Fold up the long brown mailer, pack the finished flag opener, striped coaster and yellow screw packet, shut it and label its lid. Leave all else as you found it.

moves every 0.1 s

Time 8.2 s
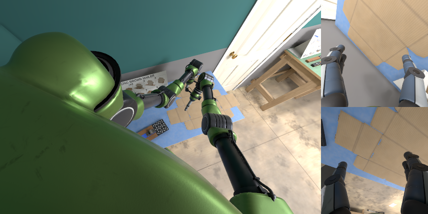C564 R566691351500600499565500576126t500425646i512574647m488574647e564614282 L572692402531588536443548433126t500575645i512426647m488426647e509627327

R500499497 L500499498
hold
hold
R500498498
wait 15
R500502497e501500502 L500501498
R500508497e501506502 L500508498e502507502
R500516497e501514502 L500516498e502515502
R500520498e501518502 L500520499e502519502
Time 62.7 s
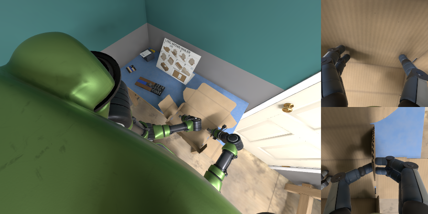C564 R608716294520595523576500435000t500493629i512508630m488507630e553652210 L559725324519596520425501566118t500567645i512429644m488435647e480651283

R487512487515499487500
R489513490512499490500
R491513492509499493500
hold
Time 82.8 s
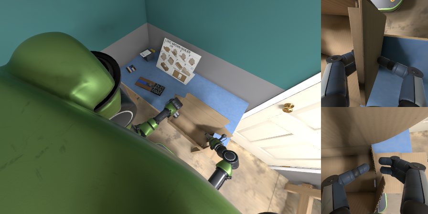C564 R602703284532584544577503437022t500480629i512517630m488519631e533649191 L533719336526595482431531566010t500514628i512487630m488487630e466652277

R536481477485471473500t500488501i500513500m500512500 L508441488513504508500t500515501i500487501m500487501
R546489468485465471500t500496500i500505500m500504500 L515445478521508510500t500507501i500495500m500495500
R554497457486460473500t500490503i500510502m500510502 L529463468524508512500t500510501i500490500m500490500
R557504448488457476500t500495502i500504500m500503500 L542485464520505511500t500504501i500495500m500495500
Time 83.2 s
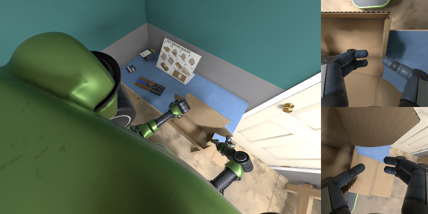C564 R616698275542579545590470469040t500471630i512528631m488528631e536650197 L536702332516599499434512574029t500524629i512478630m488478630e464652277

R555515440491455478500t500489509i500511509m500511508 L548514472512500510500t500511504i500487503m500487503
R549524435494455481500i500506506m500506505 L547537483504496508500t500517515i500482515m500482515
R537535431497455482500t500492511i500509512m500508512 L538554493497492507500t500519515i500480515m500480515
R525542430500455483500t500496505i500505505m500504505 L529561498493491505500t500524510i500480510m500480510
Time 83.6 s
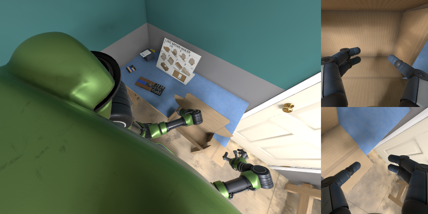C564 R632704256534574558584448516062t500459640i512538640m488538639e543652206 L551710325505599509431498573067t500542642i512458643m488458643e477652282

R510550431503455484500t500490505i500510506m500507506 L516553499493492503500i500487503m500487503
R499556433505456484500t500496503i500504504m500505504 L507540499i500489501m500489501
R488561437508456483500t500489502i500511503m500512503 L501527499t500504500
R482563443511457482500t500484501i500516501m500518502 L499519499
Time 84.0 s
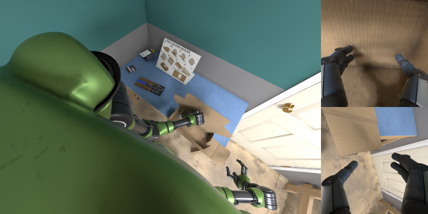C564 R633720235514565574558433547080t500451645i512548647m488547646e551652208 L555725325502600503427500568099t500559645i512443646m488443647e486650285

R477564452513457481500 L498513499
R477562463514457480500m500509500 Li500498501
R480555478515458479500 Li500497501m500499500
R484545490514461479500 Lt500500501i500496501
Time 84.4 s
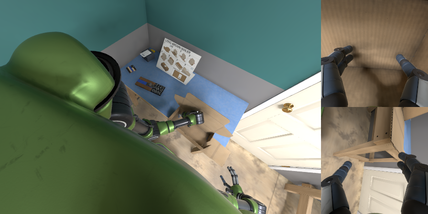C564 R627739223488551585517416552108t500437646i512562647m488562647e565651205 L556725326503600502427501568100t500560645i512444646m488442647e488650287

R489532501512468482500 Lm500498500
R492521506509476486500 Li500495501
R496511506505486491500 L497512500t500499501i500494501
R498504504502493496500
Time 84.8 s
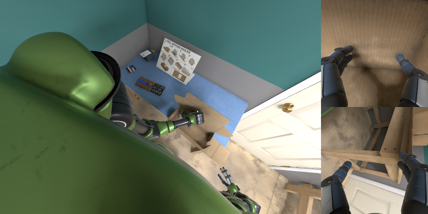C564 R623747224470544585487410542108t500436646i512562647m488562647e576649202 L556725326503600502427501568101t500560645i512445646m488441647e487650287

Li500493502m500501500
Li500492502
R500500501 Li500492501
Li500491500
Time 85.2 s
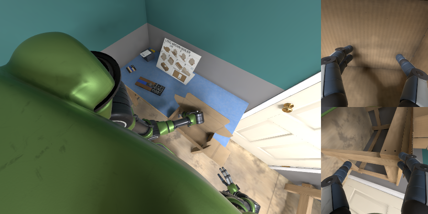C564 R623748224469544584485410541108t500436646i512562647m488562647e577649202 L556725326503600501427502568100t500560646i512444647m488442647e488650287

hold
R500500505 Li500490499
R498499511501499500500
R496499517501498500500 Li500489499
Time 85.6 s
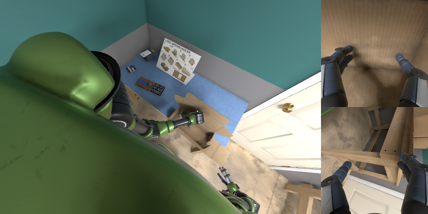C564 R623748225469543585485410541108t500436646i512562647m488562647e577649202 L556725326503600501427501568100t500559646i512444647m488442647e488650287

R494498521501498500500
R494489521502497501500t500505500i500495500m500496500 Li500488499
R494472518504496502500
R494454516505494502500t500511500i500488500m500489500
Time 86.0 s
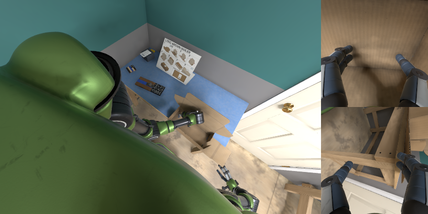C564 R621743231465541584485409538100t500441646i512557646m488558647e573650204 L556725326503600501427501568100t500559646i512444647m488442647e488650286

R491442516504494502500t500502500i500498500m500499500 Li500487499
R488437519503494501500t500509501i500493501m500494501 Li500487498
R485437523502494501500t500519500i500486500m500487500 Li500486498
R484441529501493501500t500520499i500485500m500485500
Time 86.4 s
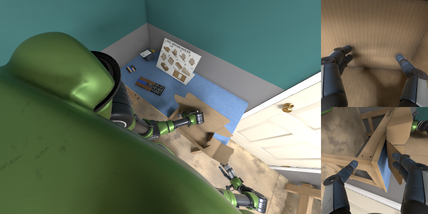C564 R617724237459539583483408535072t500456646i512543647m488547647e560652208 L556725326503600502427501568102t500559646i512439646m488442647e488650287

R486447534500490501500t500524496i500481498m500480498
R488454539499488500500t500522495i500482496m500480497
R489461543498486499500t500514496i500489495m500486497 Li500499500
R488466545498486498500t500504498i500497496m500494498 Lt500495501i500507502m500503502
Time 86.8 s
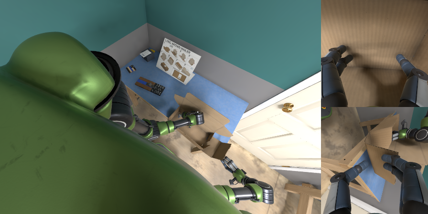C564 R613709249449540576478409534028t500479641i512523642m488526644e553652209 L556725326503600503427500568107t500560645i512431645m488442646e488650287

R486469547497486498500t500496499i500504498m500501499 Lt500491501i500511503m500506502
R483472547497486497500t500493499i500507499m500504499 Li500511502
R480475546496487496500t500493500i500508500m500506500 Li500510502
R476479544495488495500t500483500i500516501m500515498
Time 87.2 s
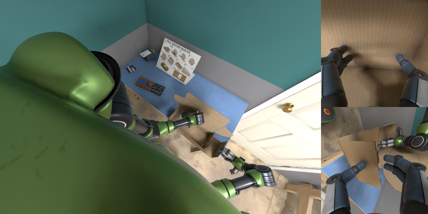C564 R608701263440546566469411534042t500471641i512529641m488530644e553652209 L556725326503600503427500568106t500560645i512433646m488442646e487650286

R472484542494490494500 Lt500493502i500508502m500505502
R469488540493493492500t500488499i500509501m500508498 Lt500494501m500504501
R468493536491495489500t500493499 Li500507501m500503501
R469498533490498485500 Lt500495501
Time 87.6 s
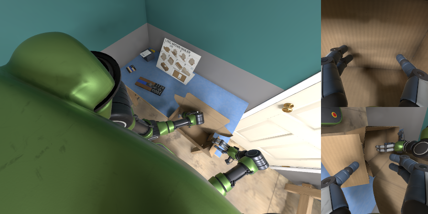C564 R599697275440557556458418538068t500455640i512540642m488540641e551652208 L556725325503600503427500568105t500560645i512434646m488442646e487650286

R471505529488500481500t500499500 Li500506501
R475512524487501478500t500501500 Lt500496501m500502501
R480519519486501475500t500502500 Lt500497501m500501501
R487519513488501478500t500502500 Li500505501
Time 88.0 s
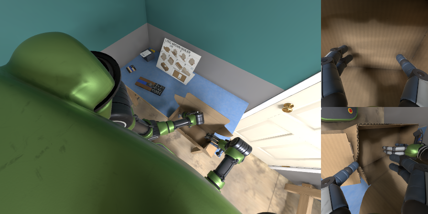C564 R592702282457578546440437550068t500456640i512540642m488540641e547652203 L556725325503600503427500568105t500560645i512434645m488442646e488650286

R493513508493501485500t500503501 Lt500498501i500504501
hold
Lm500500501
Rt500501500
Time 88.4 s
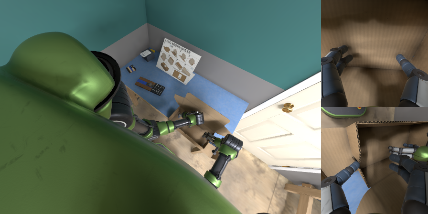C564 R591704283465583543435446553065t500458641i512540642m488540641e546652201 L556725325503600503427500568105t500560645i512434645m488442646e488650286

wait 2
Lt500499501
R500501502
R500502502
hold
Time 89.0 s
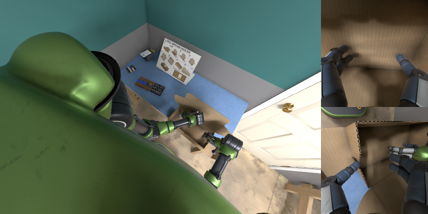C564 R591704283465583543435445553065t500458641i512540642m488540641e546652201 L556725325503600503427500568105t500560645i512434645m488442646e488650286

hold
hold
R497507502493501496500t500503496i500497496m500497496 L497510501498500499500t500498500
R495513502488501492500t500504500i500497500m500497500 L496509501496500497500t500499500
R495519503483501487500t500511498i500492499m500492499 L496507501494500495500t500500501i500505501m500498501
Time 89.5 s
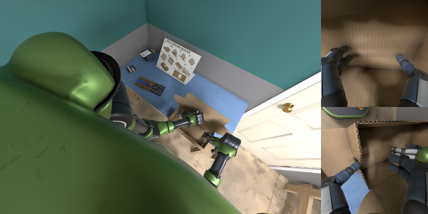C564 R590706283467586538434450556060t500461639i512538640m488538639e547652201 L556725326503600502427501568105t500560644i512435646m488442646e487650286

R496521503483501484500t500513497i500490498m500490498 L496506501493500493500t500501501
R498522502483502483500t500517494i500487496m500487496 L495505502492501491500t500501501m500498500
R499522502484501483500 L495505502492501490500t500501501
R500520501486501485500t500508496i500494497m500494497 L494505502491501490500
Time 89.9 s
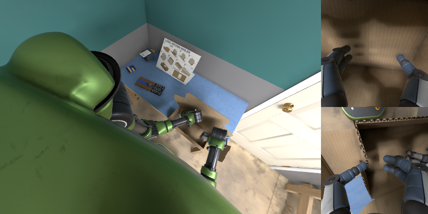C564 R590713283484596522428473564031t500478634i512526637m488526637e550652204 L555724326508600498427508568105t500561645i512439646m488440647e484651286

R501519500488501486500t500505495i500494495m500494495 L495505502491501490500
R502517499490501488500t500501496i500497495m500497495 L495505502490501490500
R503516498491501489500i500497496m500497496 L496505501491501490500t500502501
R503514498492501492500t500494499i500502498m500502498
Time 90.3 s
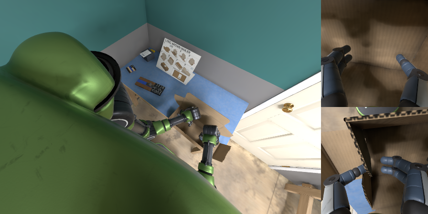C564 R591719282498600509426492567022t500481630i512521632m488520631e552652208 L555723326515599492427517567104t500560645i512439646m488440647e482651286

R503512499494500493500t500497500i500500499m500500499 L497508500494501493500t500503501
R503511498495500495500 Lt500503501
R503511498495500495500t500503500i500496500m500496500 L497510500
R503510498496500495500t500503499i500497499m500498500
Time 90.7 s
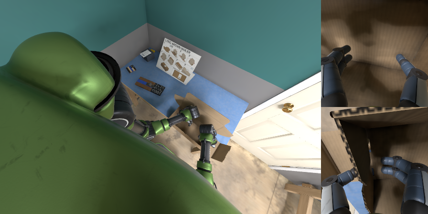C564 R592723281505600503426501568025t500479630i512520631m488520630e553652210 L555722326517598490428520566104t500560646i512439646m488440647e481651286

R503510498496501495500t500503500i500497500m500497500 Lt500504500
R503509498t500503499i500498499m500498499
R503507498t500506497i500495498m500495498
R502503499500500500500t500505500i500495500m500495500
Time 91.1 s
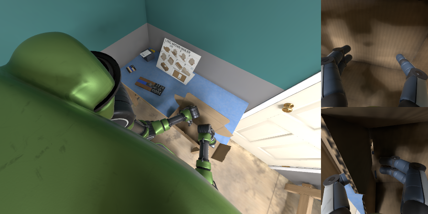C564 R593726280509600500427507568016t500483628i512517630m488517630e553652212 L555722326517598490428520566104t500560646i512439646m488440647e480651286

R502498499 Lt500505499
R501495499501499501500t500503502i500496501m500496501
R501494500t500504501i500495501m500496501
R500495500500500501500t500505500i500495500m500495500
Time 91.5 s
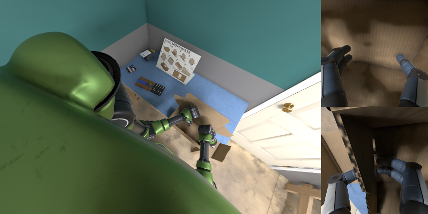C564 R594725280508600501427505568007t500488630i512511631m488512631e553652211 L555722326517598490428520566105t500561646i512439646m488440647e480651286

R500496501t500505500i500495500m500495500
Rt500505500i500494500m500495500 Lt500505499
Rt500501499i500499499m500500499
Rt500506495i500495496m500497497
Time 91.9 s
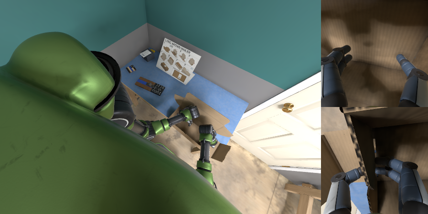C564 R594724279507600500427505568000t500491630i512508632m488507630e553652211 L555722326517598490428520566105t500561645i512439646m488440647e480651286

Rt500511491i500491493m500493495
Rt500514489i500488491m500491494
Rt500512491m500493496
Ri500486492m500494497 Lt500506500
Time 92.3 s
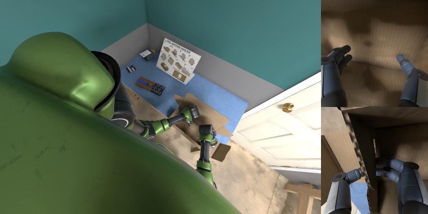C564 R594724279507600500427505568000t500494627i512509631m488501627e553652211 L555722326517598490428520566105t500561645i512439646m488440647e480651286

Rt500511493m500495498
hold
R499498501i500485492
hold
R499498501
Lt500506499
Rt500512492i500484491m500494497
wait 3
R500501501505499505500t500510494i500486492m500496498
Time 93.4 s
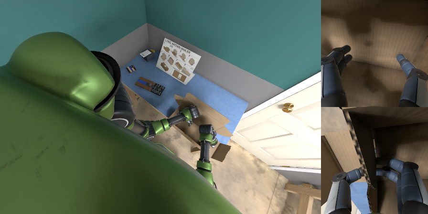C564 R594724280507600500427505568000t500494628i512509632m488501628e553652210 L555722326517598490428520566105t500561646i512439646m488440647e480651286

R500502501510499511500t500508496i500488493m500498499
R500503500514499515500t500506497i500489494m500499499 Lt500507499
R500503500515498517500t500505497m500500499
R500504500516498517500t500504498i500490495
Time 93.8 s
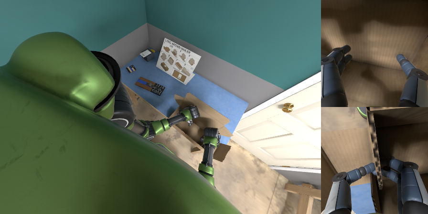C564 R594724280494599513427487567000t500495629i512509631m488502628e551652207 L555722326517598490428520566105t500561646i512439646m488440647e480651286

R500505500515498517500t500503498i500491495m500499500
R499508501511499512500m500499500
R499511500t500503499
R498514500t500502499
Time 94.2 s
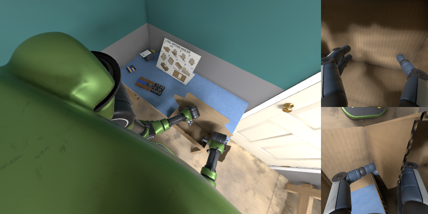C564 R594726281479594526430467563000t500494629i512509631m488503629e550652204 L555722326517598490428520566105t500561646i512439646m488440647e480651286

R498516500501500501500m500499500
R499515500
R499513500t500502500m500499500
Rm500500499
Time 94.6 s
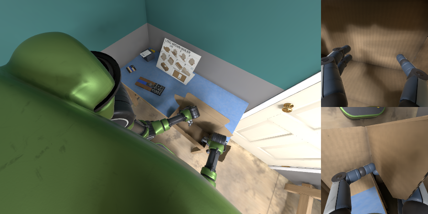C564 R594728281479594527430466563000t500494628i512508631m488502629e550652205 L556722326518598490428520567105t500561646i512439646m488440647e481651286

Rt500504498i500493498m500501500
hold
hold
hold
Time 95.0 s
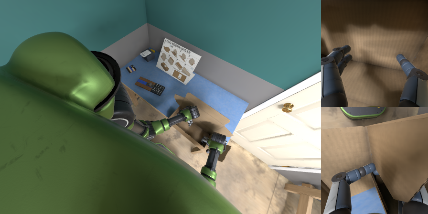C564 R594729281479594526430467563000t500494628i512508632m488503628e551652205 L556722326518598490428520567105t500561646i512439646m488440647e481651286

R499511499
R499512499
Lt500508498
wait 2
R498513500 Lt500508499
R498515500
hold
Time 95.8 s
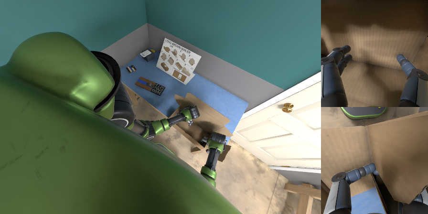C564 R594729281479594526430467564000t500495627i512509632m488503628e551652206 L556722326518598490428520567105t500561645i512439646m488440647e481651286

hold
hold
R498516499
R498517499
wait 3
R499505499t500506497i500491496m500496499 Lt500509499
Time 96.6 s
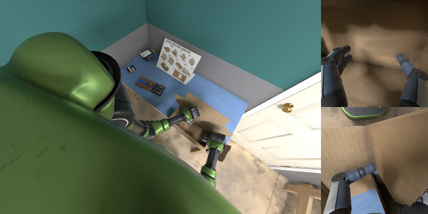C564 R595729281480595525430468564000t500495627i512508631m488503628e552652206 L556722326518598490429520567105t500561646i512439646m488440647e481651286

R499495500502498501500t500507497m500496498
R499492500t500502499i500497499m500499500
R499489501t500500499i500500499m500502500 Lt500509498
R497479502501499500500t500499499i500502499m500503500
